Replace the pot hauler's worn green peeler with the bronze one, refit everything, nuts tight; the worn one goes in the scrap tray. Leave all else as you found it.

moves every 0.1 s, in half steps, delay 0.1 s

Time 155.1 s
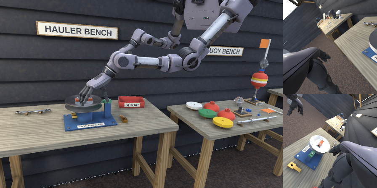C518 R476557581500600500408500461096t515488623i526605624m505606625r484606622l460602603e561517643 L451582467500600500592500539096t515512623i526395624m505394625r484394622l460398603e556528480

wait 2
Lr501511501l500502501
Lr504542494l505524507
Lr505562467l511553495
Lr503548448l512559467
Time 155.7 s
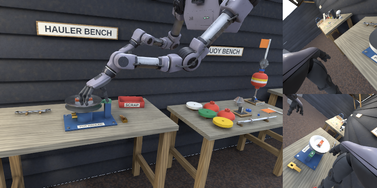C518 R476557581500600500408500461096t515488623i526605624m505606625r484606622l460602603e561517643 L451582467500600500592500539096t515512623i526395624m505394625r487426619l464415609e556528480

Lr501520459l507536454
Lr500503479l501508467
Lr500500492l499498486
Ll500499494
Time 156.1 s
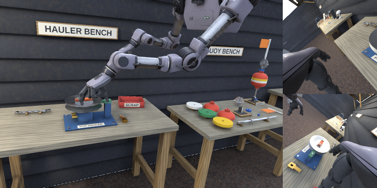C518 R476557581500600500408500461096t515488623i526605624m505606625r484606622l460602603e561517643 L451582467500600500592500539096t515512623i526395624m505394625r489460569l473463564e556528480

R507510493
R517526482
R528544470
R537556462
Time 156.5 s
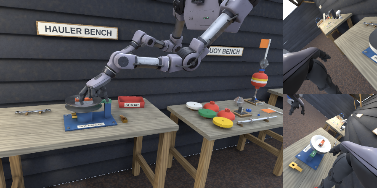C518 R478560579500600500408500461096t515488623i526605624m505606625r484606622l460602603e565522637 L451582467500600500592500539096t515512623i526395624m505394625r489460567l473463560e556528480

R539558461
R538556459
R532548465
R526538474
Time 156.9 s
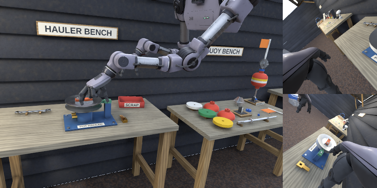C518 R486572571500600500408500461096t515488623i526605624m505606625r484606622l460602603e581535612 L451582467500600500592500539096t515512623i526395624m505394625r489460566l473463560e556528480

R516524485
R507512493
hold
hold
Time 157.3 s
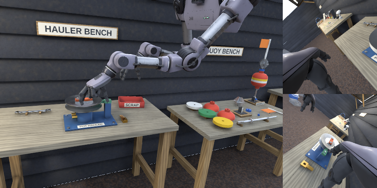C518 R489576568500600500408500461096t515488623i526605624m505606625r484606622l460602603e587537602 L451582467500600500592500539096t515512623i526395624m505394625r489460566l473463560e556528480

hold
R500502500 L500504500
R500514500e500514500 L500514500e500514500
R500528500e500530500 L500528500e500530500
R500542500e501542502 L500542500e500542500
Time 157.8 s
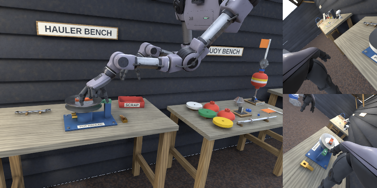C518 R488577568500600500408500461096t515488623i526605624m505606625r484606622l460602603e587538602 L451584467500600500592500539096t515512623i526395624m505394625r489460566l473463560e556529480

R500552500e500544500 L500552500e499544498
R500552500e502542499 L500552500e499544498
R500546500e502542499 L500546500e500544500
R500542500e501544502 L500542500e500544500
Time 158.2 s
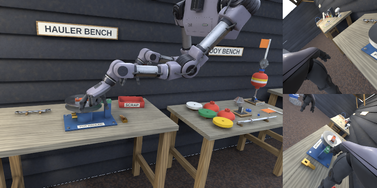C518 R488587568500600500408500461096t515488623i526605624m505606625r484606622l460602603e587546602 L451594467500600500592500539096t515512623i526395624m505394625r489460566l473463560e556537480

R500544500e501542502 L500544500e500544500
R500546500e500544500 L500546500e500544500
R500544500e500544500 L500544500e500544500
R500542500e500544500 L500542500e500544500
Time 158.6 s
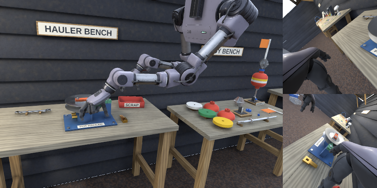C518 R489597568500600500408500461096t515488623i526605624m505606625r484606622l460602603e587555602 L451603467500600500592500539096t515512623i526395624m505394625r489460566l473463560e556546480

R500540500e501542502 L500540500e500542500
R500542500e501542502 L500542500e500544500
R500540500e500544500 L500540500e500544500
R500532500e498544501 L500534500e501546502
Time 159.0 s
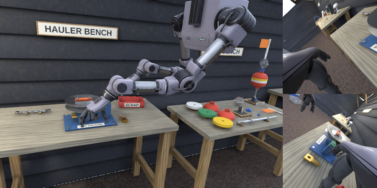C518 R489605568500600500408500461096t515488623i526605624m505606625r484606622l460602603e587564602 L451612467500600500592500539096t515512623i526395624m505394625r489460566l473463560e556555480

R500518500e499532503 L500518500e502532503
L500506500
hold
hold
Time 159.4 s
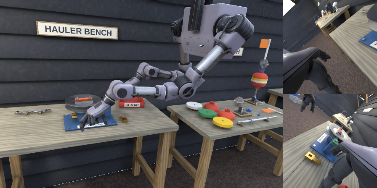C518 R489610568500600500408500461096t515488623i526605624m505606625r484606622l460602603e587571602 L451616467500600500592500539096t515512623i526395624m505394625r489460566l473463560e556562480

hold
hold
L502502499
L503506491498496501500
L508512476497492502500
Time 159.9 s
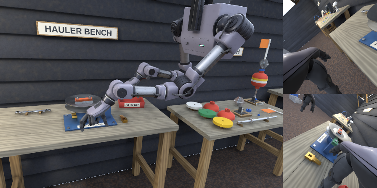C518 R488610568500600500408500461096t515488623i526605624m505606625r484606622l460602603e587571602 L451616467500600500592500539096t515512623i526395624m505394625r489460566l473463560e556562480

L515518457495486503500
L525524439493480504500
L533530422490474507500
L542534406488470510500
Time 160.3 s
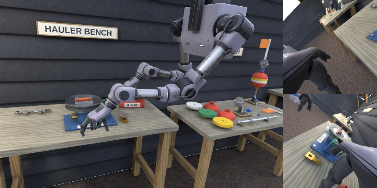C518 R488610568500600500408500461096t515488623i526605624m505606625r484606622l460602603e587571602 L454619459498600497588503548096t515512623i526395624m505394625r489460566l473463560e559563478

L549534392483468514500
L560532380480468517500
L568528370479468519500
L577520362476468522500
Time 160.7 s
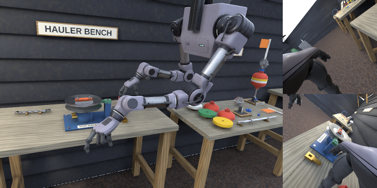C518 R488610568500600500408500461096t515488623i526605624m505606625r484606622l460602603e587571602 L464626437491598485574517565096t515512623i526395624m505394625r489460566l473463560e568568472

L583510360472472527500
L592502359470476531500
L597492366471484533500
L600480371471492533500
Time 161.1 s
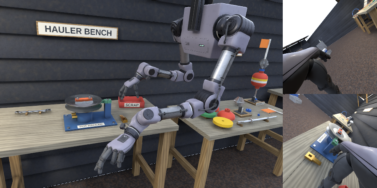C518 R488610568500600500408500461096t515488623i526605624m505606625r484606622l460602603e587571602 L478628411480592467557538573096t515512623i526395624m505394625r489460566l473463560e583573463

L600468383471502533500
L596460402475510531500
L590454418478520529500
L585452436484528523500
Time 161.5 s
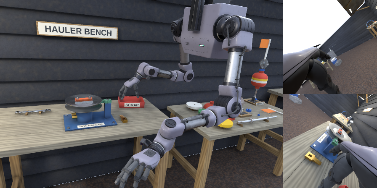C518 R489610568500600500408500461096t515488623i526605624m505606625r484606622l460602603e587571602 L500622383458575449542566562096t515512623i526395624m505394625r489460566l473463560e603573452

L577452453491534515500
L571454470497538509500
L565460486504542502500
L560468501511542495500
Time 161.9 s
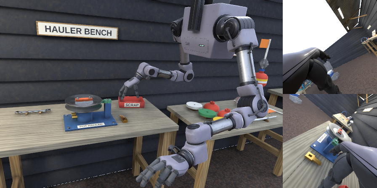C518 R489610568500600500408500461096t515488623i526605624m505606625r484606622l460602603e587571602 L516612372439565455546575546096t515512623i526395624m505394625r489460566l473463560e623566441

L558474508516540487500
L557484511517536479500e563438454
L561496510518530469500e556438454
L565504508518524462500e547432455
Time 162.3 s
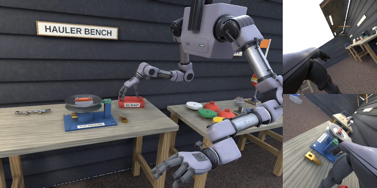C518 R489610568500600500408500461096t515488623i526605624m505606625r484606622l460602603e587571602 L528607374436574481565566537096t515512623i526395624m505394625r489460566l473463560e639554430

L567506504518518458500
L564504499515512457500
L558504498513506458500
L553502494508502461500
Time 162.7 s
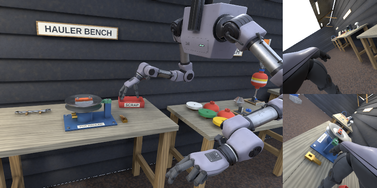C518 R489610568500600500408500461096t515488623i526605624m505606625r484606622l460602603e587570602 L543608376458591498586540533096t515512623i526395624m505394625r489460566l473463560e647540421

L546500494505498463500
L541498493503496467500
L535496492501494473500
L529494493499494477500
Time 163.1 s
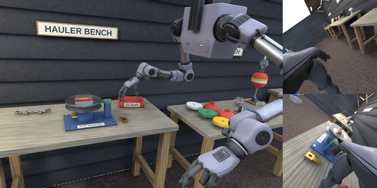C518 R489610568500600500408500461096t515488623i526605624m505606625r484606622l460602603e587570602 L554609375484599502593515535096t515512623i526395624m505394625r489460566l473463560e649528414

L524494494497494481500
L516496495497496485500
L509496496499498491500
L506498498498498494500
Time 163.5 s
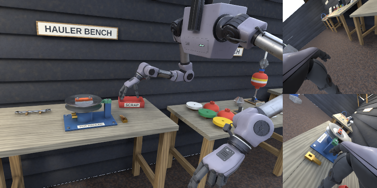C518 R489610568500600500408500461096t515488623i526605624m505606625r484606622l460602603e587570602 L559608373497600500592502538096t515512623i526395624m505394625r489460566l473463560e649521410

hold
hold
hold
hold
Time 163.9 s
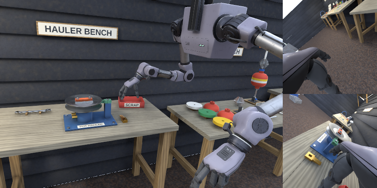C518 R489610568500600500408500461096t515488623i526605624m505606625r484606622l460602603e587570602 L560608373500600500592500539096t515512623i526395624m505394625r489460566l473463560e649520410

hold
B502501496
B504502489
L499498498 B507504481
B509505475
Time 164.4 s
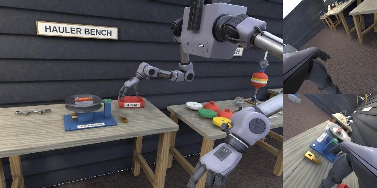C518 R489610569500600500407500463096t515488623i526605624m505606625r484606622l460602603e587570601 L556608373500600500593500537096t515512623i526395624m505394625r489460566l473463560e647520408

B512507468
B514508462
B516509454
B518509449
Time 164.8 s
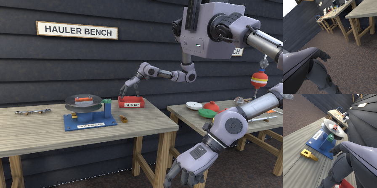C518 R489610574500600500404500472096t515488623i526605624m505606625r484606622l460602603e590570598 L538607372500600500596500528096t515512623i526395624m505394625r489460566l473463560e632520400

B521511442
B523512439
B525513433
B527513428
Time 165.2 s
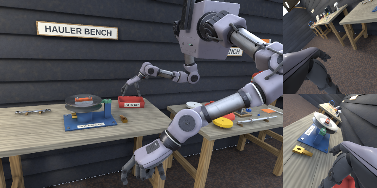C518 R491610584500600500401500488096t515488623i526605624m505606625r484606622l460602603e594570590 L505608376500600500599500512096t515512623i526395624m505394625r489460566l473463560e605520388

R498500501 B528514425
B530515420
B530515419
B531515416
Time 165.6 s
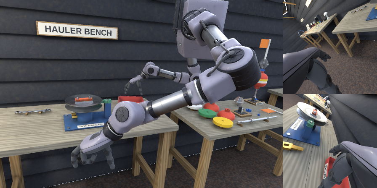C518 R495610595500600500401500511096t515488623i526605624m505606625r484606622l460602603e598570579 L463607390500600500599500489096t515512623i526395624m505394625r489460566l473463560e564520380

B532515414
B533516412
B534516411
B534516411
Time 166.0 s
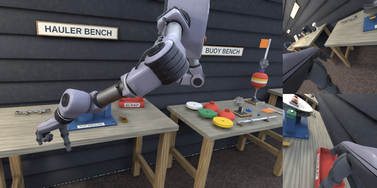C518 R503610607500600500406500535096t515488623i526605624m505606625r484606622l460602603e599570566 L422607416500600500594500465096t515512623i526395624m505394625r489460566l473463560e517520381

B533516411
B533516411
B532516413
B531515416
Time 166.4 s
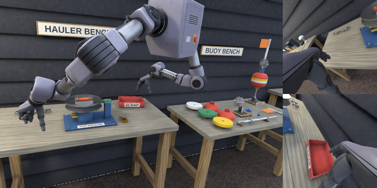C518 R514610616500600500418500557096t515488623i526605624m505606625r484606622l460602603e596570552 L387607452500600500582500443096t515512623i526395624m505394625r489460566l473463560e470520394

B531515417
B530515420
B528514425
B527514428
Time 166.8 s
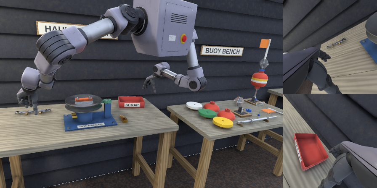C518 R526610622500600500434500575096t515488623i526605624m505606625r484606622l460602603e591570541 L364607492500600500566500425096t515512623i526395624m505394625r489460566l473463560e431520416

B525513434
B522512439
B520510444
B518509450
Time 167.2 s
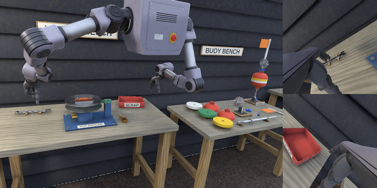C518 R536610625500600500449500586096t515488623i526605624m505606625r484606622l460602603e584570532 L353607527500600500551500414096t515512623i526395624m505394625r489460566l473463560e403520441

B517508456
B514508462
B512507468
B509505475
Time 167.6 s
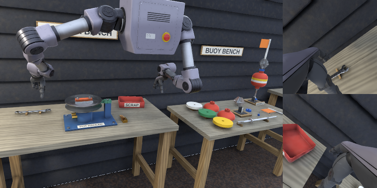C518 R543610626500600500460500592096t515488623i526605624m505606625r484606622l460602603e579570528 L349607551500600500540500408096t515512623i526395624m505394625r489460566l473463560e388520461

B506503482
B503502489
hold
hold
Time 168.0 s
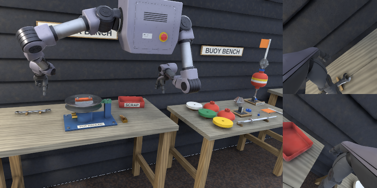C518 R546610625500600500464500593096t515488623i526605624m505606625r484606622l460602603e577570526 L349607560500600500536500407096t515512623i526395624m505394625r489460566l473463560e382520470

hold
hold
hold
L480520499t500498501i500502501m500502500
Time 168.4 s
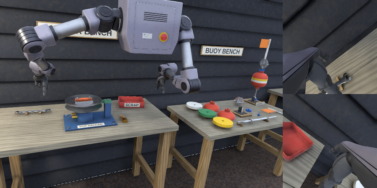C518 R546610625500600500464500593096t515488623i526605624m505606625r484606622l460602603e577570526 L349607560500600500536500407096t515512623i526395624m505394625r489460566l473463560e382520470

L460544497501500502500t500495501i499505501m500506500
L447566499t500492501i499508501m500509500
L440574499499502503500t500490501i499510500m500510500
L438578500t500490500i499510500m500510500
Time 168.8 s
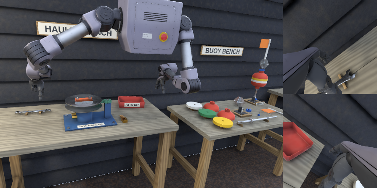C518 R546610625500600500464500593096t515488623i526605624m505606625r484606622l460602603e576570526 L340617559500600501536501407088t515505624i525402626m505401625r489460566l473463560e388533472

L446576497500502504500t500489500i499510500m500511500
L468566495t500489500i499510500m500511500
L485554491t500489500i499510500m500511500
L496532491t500489500i499510500m500510500
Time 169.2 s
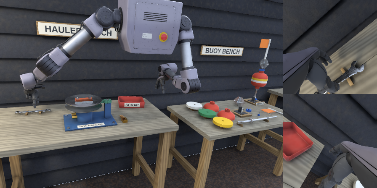C518 R546610625500600500464500593096t515488623i526605624m505606625r484606622l460602603e576570526 L331632559498600501535502406060t515491625i524416626m505415625r489460566l473463560e393548485

L498514489498498501500t500490500i499510500m500510500
L498502489t500490500i500505500m500505500
L498500489t500498500i499505500m500505500
L499498491t500497500i500504500m500504500
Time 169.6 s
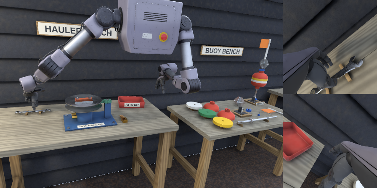C518 R546610625500600500464500593096t515488623i526605624m505606625r484606622l460602603e577570526 L331635557498600500536501407038t515479625i523426626m505426625r489460566l473463560e395550487

L500500493500498500500t500497499i500503499m500502499r500500499
L500500496t501487497i499507498m500506498r500500497l500500498
Lt500499500i500501500m500501500r500500499l500499500
Lt500497500i500502500m500502500l500499500
